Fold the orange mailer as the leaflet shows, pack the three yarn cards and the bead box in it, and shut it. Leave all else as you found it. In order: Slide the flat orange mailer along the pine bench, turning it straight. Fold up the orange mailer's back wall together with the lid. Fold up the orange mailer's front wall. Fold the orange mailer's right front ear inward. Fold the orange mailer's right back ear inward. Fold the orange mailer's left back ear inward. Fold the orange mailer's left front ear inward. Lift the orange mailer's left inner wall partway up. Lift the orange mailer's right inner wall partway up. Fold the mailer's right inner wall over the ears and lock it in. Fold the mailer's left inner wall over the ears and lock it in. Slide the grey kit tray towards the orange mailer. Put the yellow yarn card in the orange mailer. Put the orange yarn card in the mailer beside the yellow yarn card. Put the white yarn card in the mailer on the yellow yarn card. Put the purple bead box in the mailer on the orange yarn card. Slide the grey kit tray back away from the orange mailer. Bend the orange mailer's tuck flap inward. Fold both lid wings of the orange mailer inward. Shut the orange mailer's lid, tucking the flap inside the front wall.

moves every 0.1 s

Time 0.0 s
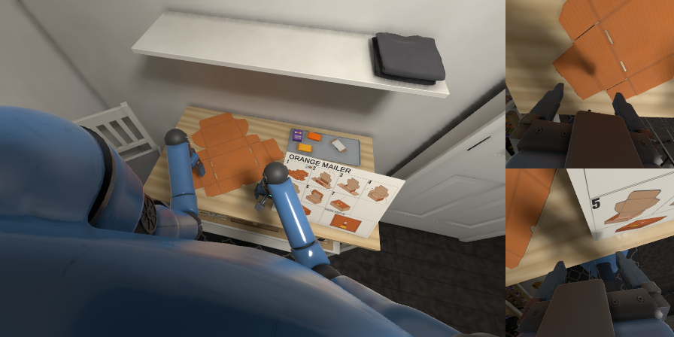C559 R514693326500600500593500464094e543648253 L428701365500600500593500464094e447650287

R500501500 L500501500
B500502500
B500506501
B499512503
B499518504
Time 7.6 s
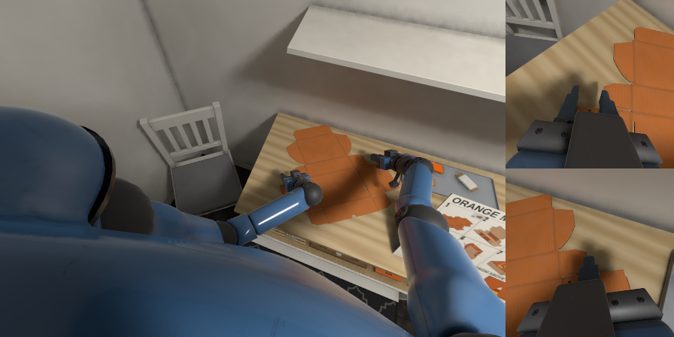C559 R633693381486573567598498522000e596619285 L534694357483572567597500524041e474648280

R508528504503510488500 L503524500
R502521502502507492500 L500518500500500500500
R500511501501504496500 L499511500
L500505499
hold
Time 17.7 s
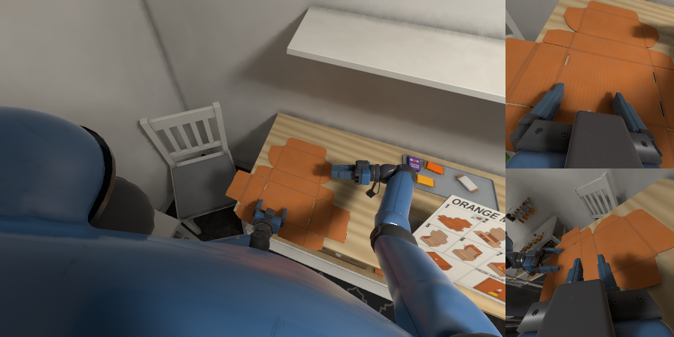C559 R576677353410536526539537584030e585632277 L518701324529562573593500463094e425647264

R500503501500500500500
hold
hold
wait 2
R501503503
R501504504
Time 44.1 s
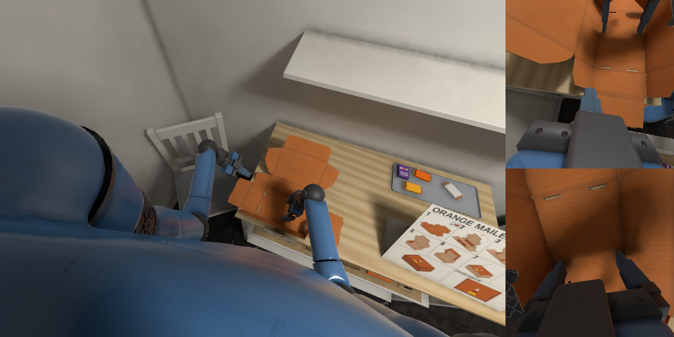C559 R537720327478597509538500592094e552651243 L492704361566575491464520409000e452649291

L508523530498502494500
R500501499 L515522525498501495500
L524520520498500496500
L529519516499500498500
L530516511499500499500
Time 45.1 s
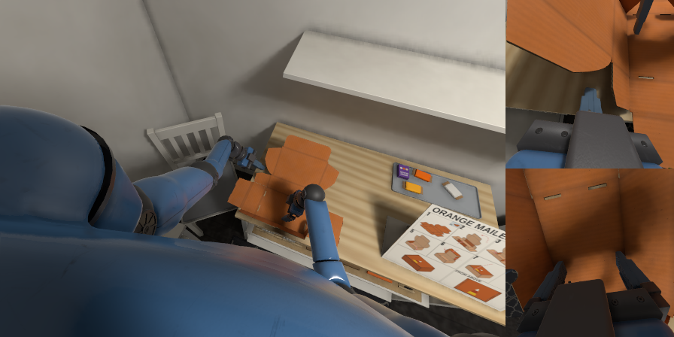C559 R536720326478597509538500592094e552651242 L509718378574566485463521409000e458634322

hold
hold
hold
R499501499
R499501499
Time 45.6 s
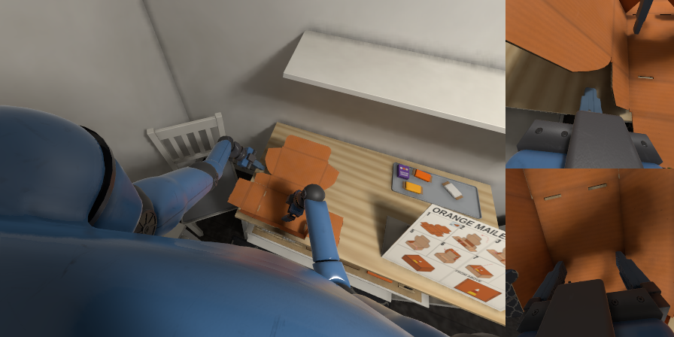C559 R536720326478597509538500592094e552651242 L509718378574566485463520409000e458634322

hold
hold
R500507500 L502503495
R499513500 L503504489
R499513500 L498503489500501500500
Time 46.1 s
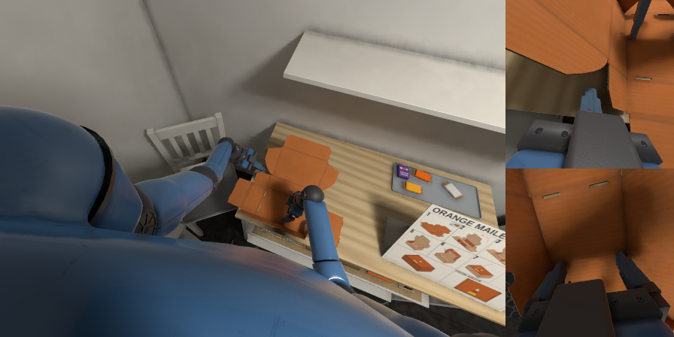C559 R536722326478597509538500592093e552651243 L510719375574566485463520409000e458637318

R499512499 L491501491
R500513499 L484497484501500499500
L480494474502500500500
L486492467505499501500
L497489466509498502500
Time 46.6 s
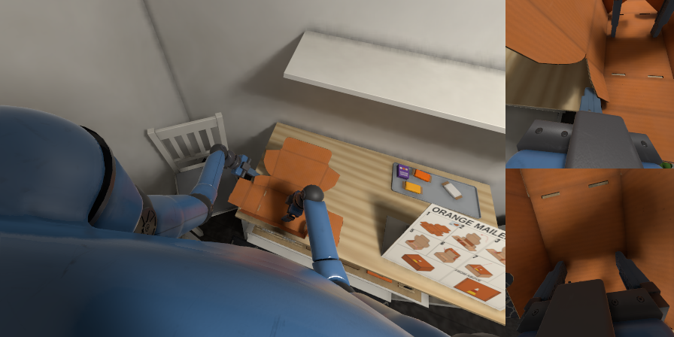C559 R537722327478597509538500592093e553651244 L503715364573567488463525411000e455647298

L508490466512497504500
L519493468515496507500
L528497475515495509500
L534501485513494510500
L536505495509495507500
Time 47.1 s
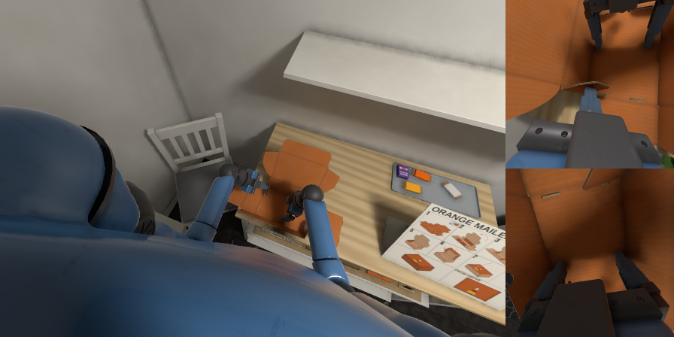C559 R537722328478597509538500592093e552651245 L512711350564576510465541416000e452652269

L534511503
L527514508
L517512509
L501504503
L482492495
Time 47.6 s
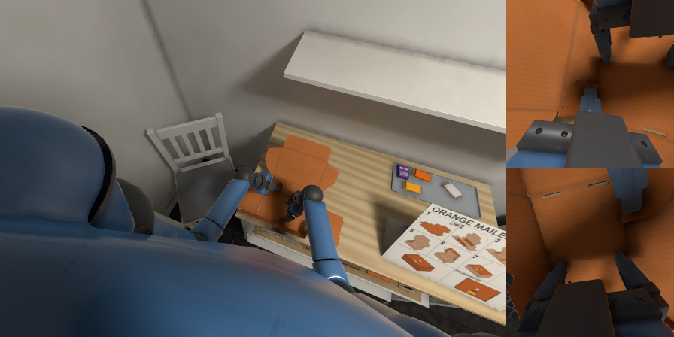C559 R536722327478597509538500592093e552651244 L524715351561578516466544417000e454652273

L466488496496502498500
L457492508490505493500
L454498517483505493500
L454503520476504498500
L457505508474502503500
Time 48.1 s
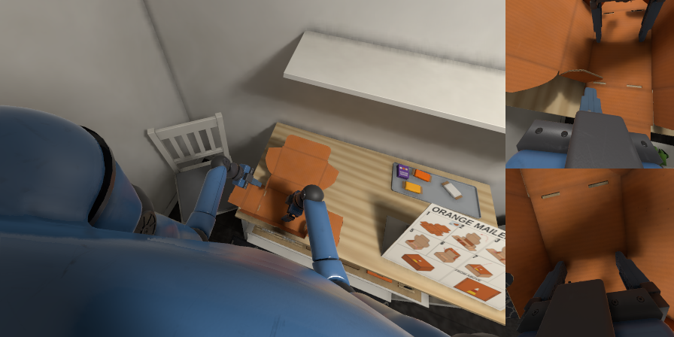C559 R537722327478597509538500592093e552651244 L502711354567574494463526411000e454651281

L459506487477501506500
L463506468482501506500
L468506459486501505500
L471506456488500505500
L471507455489500505500
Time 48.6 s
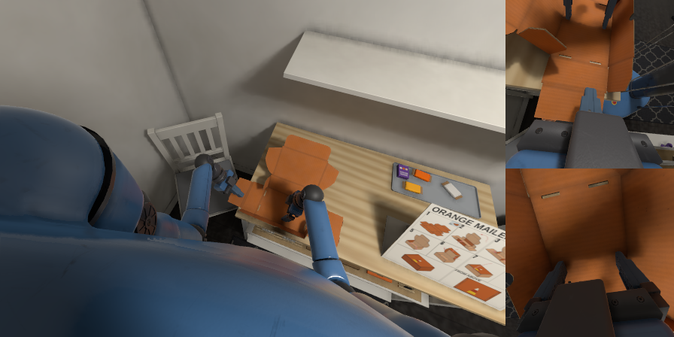C559 R537722328478597509538500592093e552651245 L484713340561574472462496408000e452651278

L476508454490501505500
L484509452491501505500
L497511455494501505500
L511512461497501504500
L518511478499501503500
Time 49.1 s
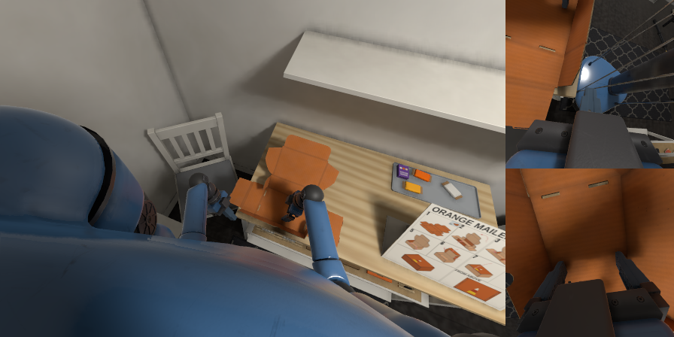C559 R537722327478597509538500592093e552651244 L478718313554574461462480410000e453651260

L519507502
L516500524502500499500
L512492538506500497500
L514488542510500496500
L523489538513500496500
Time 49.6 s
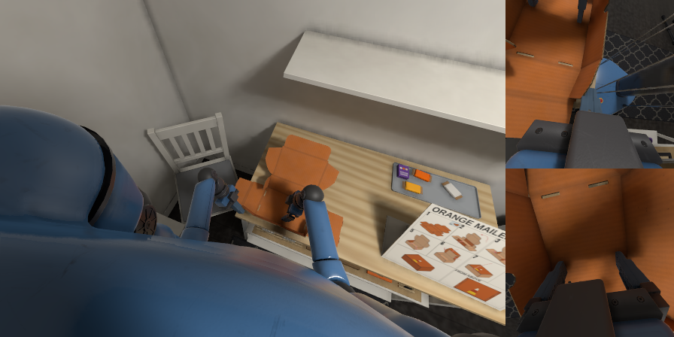C559 R537722327478597509538500592093e552651244 L485716322555576465462486409000e452652266

L533492528512500498500
L539495516508500501500
L538499503504499503500
L534501491502499503500
L528504482501500502500
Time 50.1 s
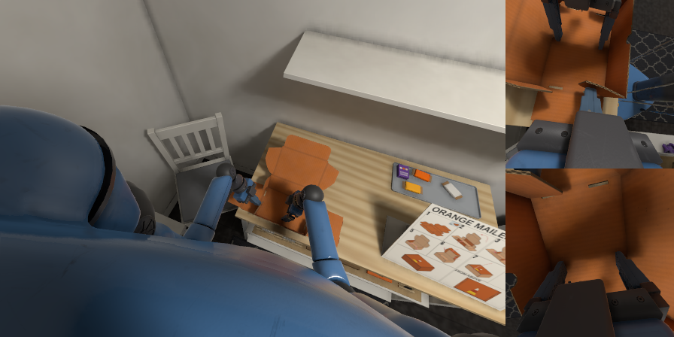C559 R537722327478597509538500592093e552651244 L505712329553582478461500408000e452652267

L521507477
L514509478
L508510482
L500504499
L491495521
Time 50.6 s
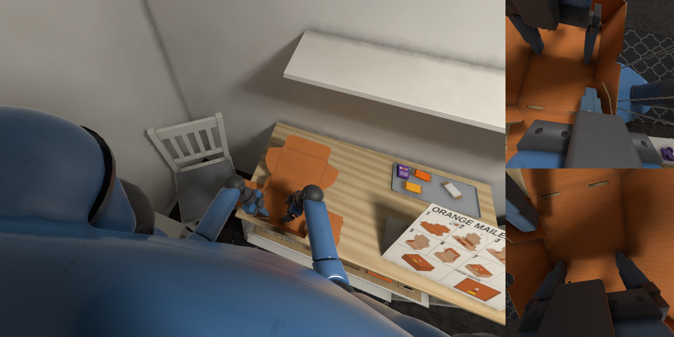C559 R537722328478597509538500592093e552651245 L511715320553582478461500408000e449651262

L480492532499500499500
L467495529498500498500
L469499519499500498500
L485501509500500499500
L497502502
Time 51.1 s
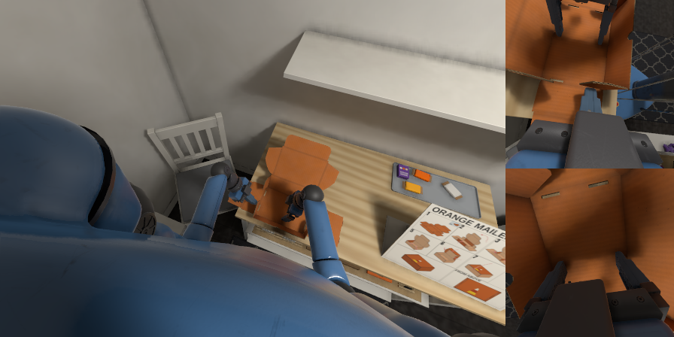C559 R537722327478597509538500592093e553651244 L499712331556580477462501408000e452652268

hold
hold
hold
hold
L501503503
hold
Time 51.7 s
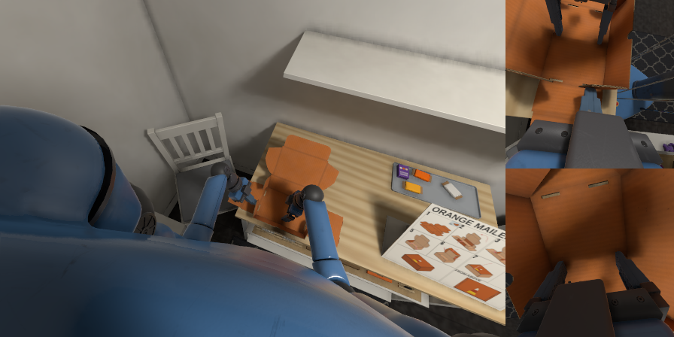C559 R537722327478597509538500592093e552651244 L499712331555580477461501408000e452652268

hold
hold
L486496509498495502540
L473491516497489505540
L475494517496480509540
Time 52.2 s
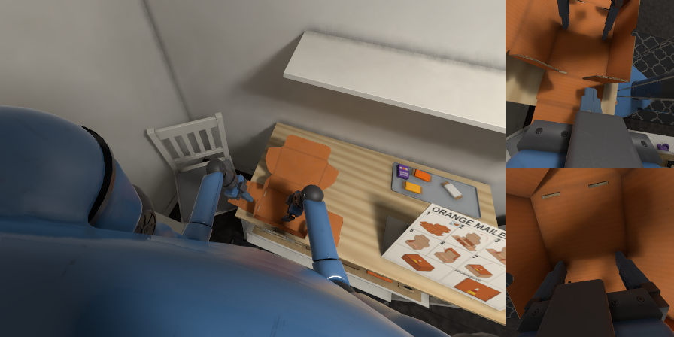C559 R537722327478597509538500592093e552651244 L493709335554582480469498405000e452652268

L484499515494471513540
L490502515493467516540
L492503514493467516540
L493504513493467515540
L493504513493466515538
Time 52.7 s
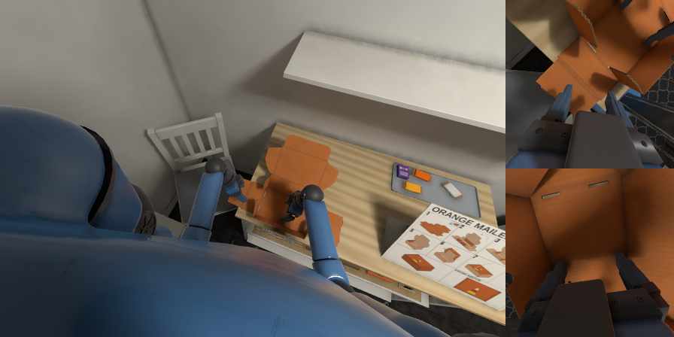C559 R537722327478597509538500592093e552651244 L486709341539592496523486404063e452651265

L493504514493466515500
L493504513493466516500
L493507513493467516500
L493512512493469514500
L495522509495478510500
